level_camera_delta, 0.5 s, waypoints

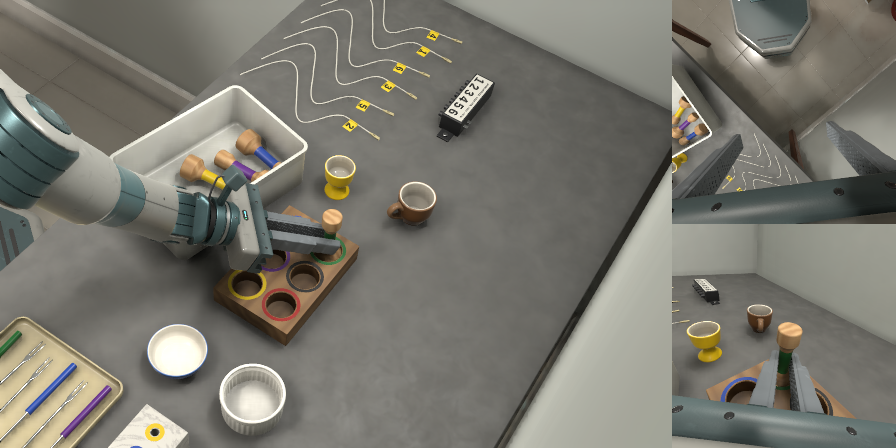R 91 1118 816, 89 41 19, 22 -1 -98, 17. L -204 861 1311, 0 100 0, -38 0 92, 128. Camera 1182, 7 80 60, 100 -9 0

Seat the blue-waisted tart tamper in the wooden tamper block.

R496494499500500500524 L500500500500500500500
